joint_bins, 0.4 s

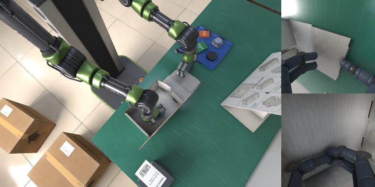R joints -14 7 76 -17 -80 -63, 525 -93 1, 21 40 -89, 8 90 42, 0, tips 0 -2 125, 12 5 127, -12 3 129. L joints -2 -3 89 -13 -74 -82, 493 166 19, 23 -48 -85, 7 88 -47, 46, tips 0 33 130, 12 -29 131, -12 -29 131. Torso joints 688. Base. Camera 627 -229 846, -29 18 -94, 76 64 -11

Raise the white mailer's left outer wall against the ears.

128 128 128 128 128 128 1 128 141 117 128 117 121 128 116 120 148 129 130 164 124 105 63 128 126 127 128 128 128 128 128 128 128 128 128 128
